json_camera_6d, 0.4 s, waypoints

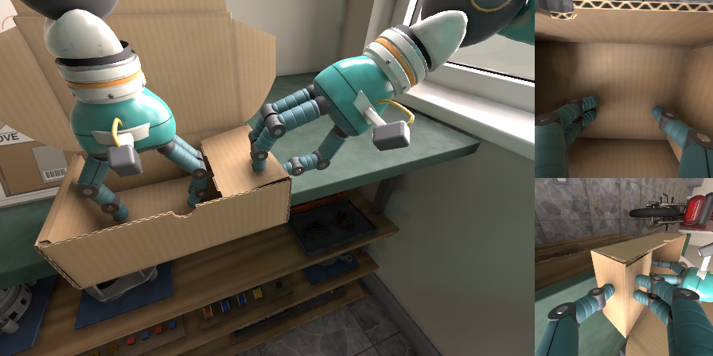R 8 -18 294, -72 58 38, -65 -36 -67, 26, tips 0 -21 144, 12 23 146, -12 20 145. L -144 30 312, -2 75 67, -93 23 -28, 74, tips 0 48 145, 12 -42 145, -12 -46 146. Base. Head -27 38. Camera 1034, 0 -79 -61
{"right": {"position": [0.008, -0.018, 0.294], "rotation": [0.251, 0.729, -0.637, -0.646, -0.364, -0.671], "gripper": 0.026, "thumb": [0.000, -0.021, 0.144], "index": [0.012, 0.023, 0.146], "middle": [-0.012, 0.020, 0.145]}, "left": {"position": [-0.144, 0.030, 0.312], "rotation": [0.361, 0.626, -0.691, -0.932, 0.228, -0.281], "gripper": 0.074, "thumb": [0.000, 0.048, 0.145], "index": [0.012, -0.042, 0.145], "middle": [-0.012, -0.046, 0.146]}, "base": [0.000, 0.000, 0.000], "head": [-0.471, 0.664]}

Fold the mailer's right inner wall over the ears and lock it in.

{"right": {"position": [0.001, -0.010, 0.299], "rotation": [0.302, 0.755, -0.582, -0.824, -0.100, -0.558], "gripper": 0.010, "thumb": [0.000, -0.018, 0.143], "index": [0.012, 0.022, 0.146], "middle": [-0.012, 0.020, 0.145]}, "left": {"position": [-0.146, 0.042, 0.319], "rotation": [0.363, 0.622, -0.693, -0.931, 0.222, -0.288], "gripper": 0.078, "thumb": [0.000, 0.048, 0.146], "index": [0.012, -0.046, 0.147], "middle": [-0.012, -0.046, 0.147]}, "base": [0.000, 0.000, 0.000], "head": [-0.471, 0.663]}
